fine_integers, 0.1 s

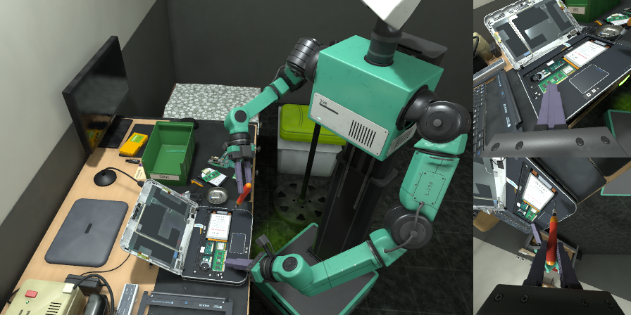R 316 -169 151, 42 65 -63, -91 31 -29, 19. L 478 -53 44, 29 -79 -54, -96 -23 -17, 0. Camera 821 357 963, -49 -55 -68, -75 66 1
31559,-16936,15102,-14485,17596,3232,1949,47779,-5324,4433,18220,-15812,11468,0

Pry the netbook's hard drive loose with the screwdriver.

31284,-17464,14634,-14221,17107,3155,22,47548,-5113,2878,18484,-16078,11119,21
